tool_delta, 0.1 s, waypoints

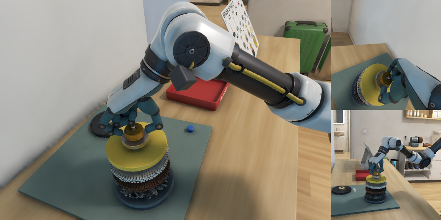R -81 298 302, 0 100 0, -99 0 -10, 26, tips 16 18 107, 17 75 107, 6 43 74, -10 40 65, -22 40 59. Base. Camera 1250, -4 62 78, 100 6 0

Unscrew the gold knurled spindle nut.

R501501501501500534501t500500500i500499500m500500500r500500500l500500500 B500500500
